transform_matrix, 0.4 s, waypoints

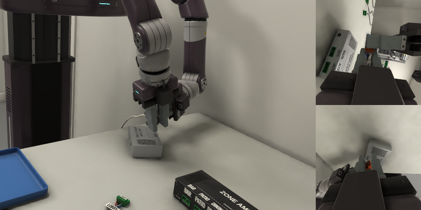R 525 -14 891, -7 29 -96, -18 -95 -27, 20. L 491 -2 890, 22 -94 -25, -6 -27 96, 19. Camera 1034 -545 1196, -66 68 -33, 68 72 11
right matrix: 0.981 -0.177 -0.073 0.525 -0.149 -0.946 0.287 -0.014 -0.120 -0.271 -0.955 0.891; gripper: 0.020
left matrix: 0.973 -0.059 0.224 0.491 0.201 -0.265 -0.943 -0.002 0.115 0.962 -0.246 0.890; gripper: 0.019

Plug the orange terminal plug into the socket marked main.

right matrix: 0.981 -0.182 -0.072 0.538 -0.154 -0.945 0.289 -0.018 -0.121 -0.272 -0.955 0.896
left matrix: 0.975 -0.120 0.188 0.485 0.146 -0.296 -0.944 0.002 0.169 0.948 -0.271 0.890; gripper: 0.000
